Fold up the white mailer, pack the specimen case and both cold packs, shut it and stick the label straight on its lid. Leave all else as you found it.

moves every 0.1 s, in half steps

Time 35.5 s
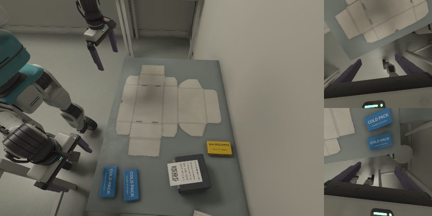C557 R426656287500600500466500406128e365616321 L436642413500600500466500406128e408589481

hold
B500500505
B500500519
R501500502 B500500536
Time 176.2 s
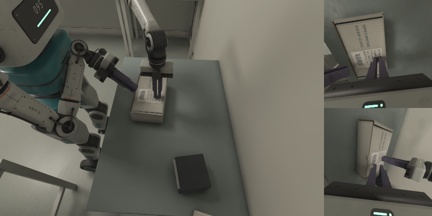C557 R472647370577559476561421501012e405644324 L496658369499599483599499490007e462573444

R497472440499454510528e458500398 L488478501
R515476424499466506500e468488399 L464478504
R536480415498482502500 L444492506
R548486412498490500500 L459512507
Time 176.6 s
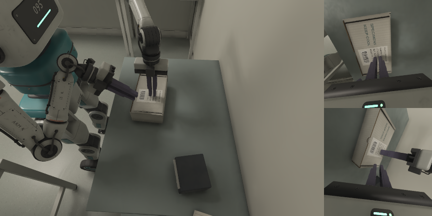C557 R475641355577564495563425518014e399642301 L489655369499598483599499490007e462570448

R550488412500492500500 L484520504
R548488410500492502500 L496520498
R544488414500490502500 L498516498
R536488429500492500500
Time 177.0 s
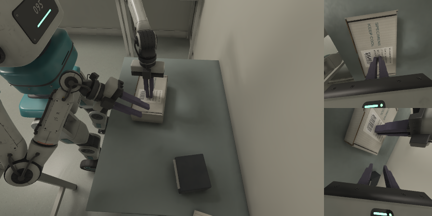C557 R486638335576564501563425523040e396632281 L487658370499598483599499490007e462572449

R528492446500494500500
R517498472 L496492500
R505500491 L488478501
L464478504
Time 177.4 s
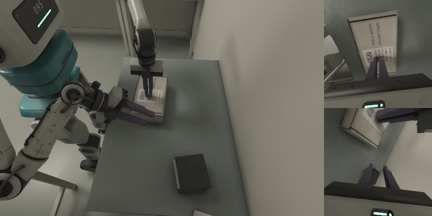C557 R490637328576565503562425525040e394627274 L485656370499599483599500490007e462570450

L444492506
L458510505
L482520502
L496522500
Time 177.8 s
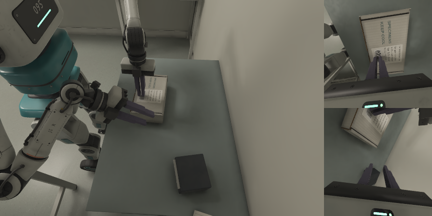C557 R490637328576564503562425524040e394627274 L477657371499599483599499490007e462570453

L500516500
L500508500
L500504500
L500490500
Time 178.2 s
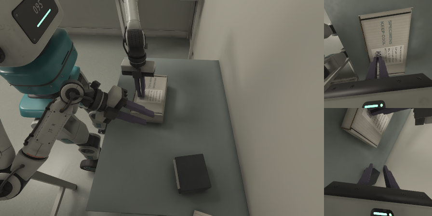C557 R489637328576564503562425524040e394627274 L477658371499599483599499490007e462570452

L501472506500500500533
L506448532
L509436563
L516444585
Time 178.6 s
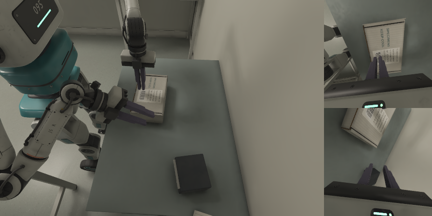C557 R490637328576564503562425524040e394627274 L478649378499598483599499490007e461565460

L519460596500500502500e476476585
L520468600e469476584
L520470600e465482581
L520472600
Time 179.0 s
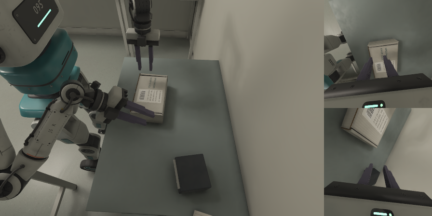C557 R490637328576564503562425524040e394627274 L482640399499598482600499490040e454560479

L521472598
L518476583
L513482559
L506492532
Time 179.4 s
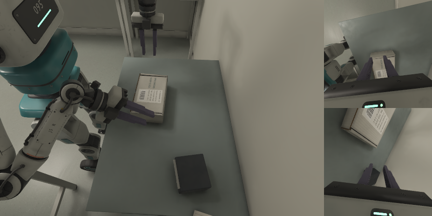C557 R490637328576564503562425524040e394627274 L486635417499598482599500490040e446559492

hold
hold
hold
hold
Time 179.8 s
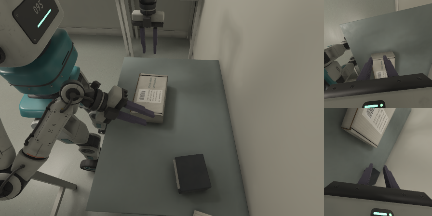C557 R490637328576564503562425524040e394627274 L486635419498598483599500490040e446559492

hold
hold
hold
hold
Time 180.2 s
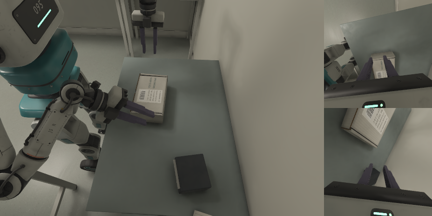C557 R490637328576564503562425524040e394627274 L486635419498598483600500490040e446559492

hold
hold
hold
hold
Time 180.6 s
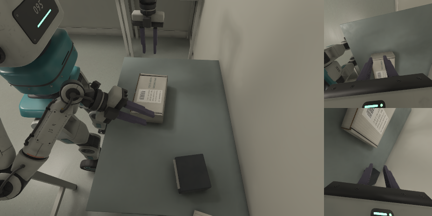C557 R490637328576564503562425524040e394627274 L486635419498598483600500490040e446559492

done
